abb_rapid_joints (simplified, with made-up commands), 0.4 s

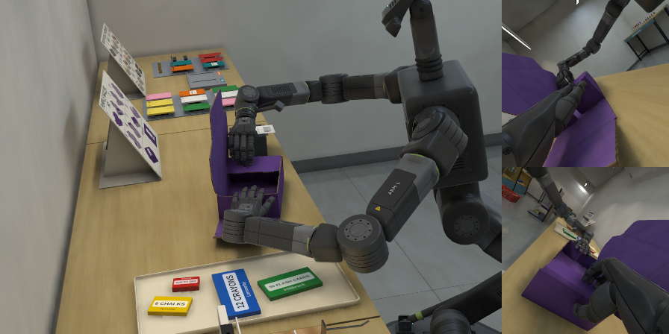R joints 83 43 -72 77 133 -66 -70, 549 -114 873, -1 42 -91, -2 91 42, 46, tips 15 16 124, 21 75 125, 4 78 126, -13 74 122, -28 76 109. L joints 59 49 -55 82 134 -65 -85, 507 150 799, 3 -56 -83, 3 83 -56, 29, tips 56 -104 74, 27 -143 97, 4 -153 102, -18 -145 97, -40 -123 85. Torso joints 182. Base. Camera 258 1755 1643, 14 -91 -38, -99 -12 -8
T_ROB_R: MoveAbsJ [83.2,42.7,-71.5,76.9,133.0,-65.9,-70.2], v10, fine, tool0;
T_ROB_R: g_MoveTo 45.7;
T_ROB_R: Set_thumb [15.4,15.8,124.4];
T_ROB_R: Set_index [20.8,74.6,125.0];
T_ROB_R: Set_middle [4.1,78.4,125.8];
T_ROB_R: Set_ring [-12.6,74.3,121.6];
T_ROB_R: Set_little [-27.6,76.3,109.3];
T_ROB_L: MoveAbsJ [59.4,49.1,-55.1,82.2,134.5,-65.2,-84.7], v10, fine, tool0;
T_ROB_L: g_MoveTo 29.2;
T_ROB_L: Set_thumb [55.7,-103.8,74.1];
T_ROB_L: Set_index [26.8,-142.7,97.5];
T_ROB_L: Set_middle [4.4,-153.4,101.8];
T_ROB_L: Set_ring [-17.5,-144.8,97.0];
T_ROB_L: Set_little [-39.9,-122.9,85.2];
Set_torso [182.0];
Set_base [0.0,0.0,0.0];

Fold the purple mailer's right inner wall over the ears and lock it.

T_ROB_R: MoveAbsJ [90.4,39.8,-80.7,79.0,120.4,-66.3,-59.7], v100, fine, tool0;
T_ROB_R: g_MoveTo 35.5;
T_ROB_R: Set_thumb [15.4,23.8,123.4];
T_ROB_R: Set_index [20.8,72.0,124.9];
T_ROB_R: Set_middle [4.1,75.5,124.7];
T_ROB_R: Set_ring [-12.6,72.3,121.6];
T_ROB_R: Set_little [-27.7,73.1,109.3];
T_ROB_L: MoveAbsJ [59.5,48.8,-56.7,81.8,132.2,-64.9,-83.9], v30, fine, tool0;
T_ROB_L: g_MoveTo 14.2;
T_ROB_L: Set_thumb [56.0,-103.5,74.4];
T_ROB_L: Set_index [27.1,-129.3,110.4];
T_ROB_L: Set_middle [4.4,-153.3,101.9];
T_ROB_L: Set_ring [-17.7,-145.1,96.7];
T_ROB_L: Set_little [-40.1,-117.8,90.7];
